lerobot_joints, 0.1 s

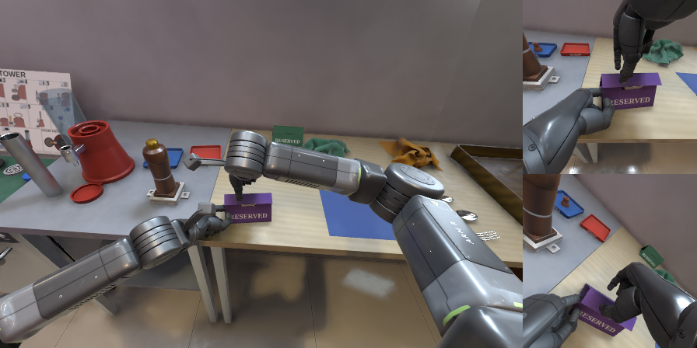R joints 86 33 -74 105 45 -94 77, 563 -127 859, 0 0 -100, 97 -23 0, 17, tips 15 24 125, 15 69 125, 7 44 74, -10 40 66, -21 39 60. L joints 67 26 -75 105 37 -53 91, 496 -86 784, -11 -64 -76, -99 10 6, 0, tips 32 -78 94, 29 -109 121, 5 -40 64, -10 -37 59, -21 -37 55. Torso joints 187. Base. Camera 156 -29 1279, 71 -28 -65, -32 -94 5
{"right_j1.pos": 86.2, "right_j2.pos": 33.5, "right_j3.pos": -74.4, "right_j4.pos": 104.8, "right_j5.pos": 44.9, "right_j6.pos": -94.4, "right_j7.pos": 77.4, "right_grip.pos": 18, "right_thumb_x.pos": 15.1, "right_thumb_y.pos": 24.1, "right_thumb_z.pos": 124.6, "right_index_x.pos": 14.6, "right_index_y.pos": 69.0, "right_index_z.pos": 125.1, "right_middle_x.pos": 6.5, "right_middle_y.pos": 43.5, "right_middle_z.pos": 74.2, "right_ring_x.pos": -9.8, "right_ring_y.pos": 40.2, "right_ring_z.pos": 66.1, "right_little_x.pos": -21.3, "right_little_y.pos": 39.3, "right_little_z.pos": 59.8, "left_j1.pos": 66.8, "left_j2.pos": 25.5, "left_j3.pos": -75.1, "left_j4.pos": 105.3, "left_j5.pos": 37.2, "left_j6.pos": -52.6, "left_j7.pos": 90.6, "left_grip.pos": 0, "left_thumb_x.pos": 32.4, "left_thumb_y.pos": -77.8, "left_thumb_z.pos": 93.9, "left_index_x.pos": 29.0, "left_index_y.pos": -109.5, "left_index_z.pos": 121.5, "left_middle_x.pos": 5.5, "left_middle_y.pos": -40.1, "left_middle_z.pos": 63.8, "left_ring_x.pos": -9.8, "left_ring_y.pos": -37.3, "left_ring_z.pos": 58.6, "left_little_x.pos": -21.2, "left_little_y.pos": -37.2, "left_little_z.pos": 54.8, "t1.pos": 187.2, "forward.pos": 0.0, "left.pos": 0.0, "turn_left.pos": 0.0}

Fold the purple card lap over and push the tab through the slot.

{"right_j1.pos": 86.0, "right_j2.pos": 33.4, "right_j3.pos": -74.5, "right_j4.pos": 104.5, "right_j5.pos": 44.6, "right_j6.pos": -94.1, "right_j7.pos": 77.3, "right_grip.pos": 14, "right_thumb_x.pos": 16.0, "right_thumb_y.pos": 27.9, "right_thumb_z.pos": 124.1, "right_index_x.pos": 14.4, "right_index_y.pos": 69.0, "right_index_z.pos": 125.1, "right_middle_x.pos": 5.8, "right_middle_y.pos": 43.4, "right_middle_z.pos": 74.3, "right_ring_x.pos": -9.9, "right_ring_y.pos": 40.2, "right_ring_z.pos": 66.1, "right_little_x.pos": -20.8, "right_little_y.pos": 39.2, "right_little_z.pos": 59.7, "left_j1.pos": 66.8, "left_j2.pos": 25.3, "left_j3.pos": -75.5, "left_j4.pos": 104.7, "left_j5.pos": 38.5, "left_j6.pos": -53.0, "left_j7.pos": 90.3, "left_grip.pos": 0, "left_thumb_x.pos": 32.2, "left_thumb_y.pos": -78.5, "left_thumb_z.pos": 93.7, "left_index_x.pos": 23.8, "left_index_y.pos": -103.7, "left_index_z.pos": 123.6, "left_middle_x.pos": 5.4, "left_middle_y.pos": -40.0, "left_middle_z.pos": 63.7, "left_ring_x.pos": -10.2, "left_ring_y.pos": -37.6, "left_ring_z.pos": 58.5, "left_little_x.pos": -21.8, "left_little_y.pos": -37.4, "left_little_z.pos": 54.8, "t1.pos": 186.7, "forward.pos": 0.0, "left.pos": 0.0, "turn_left.pos": 0.0}
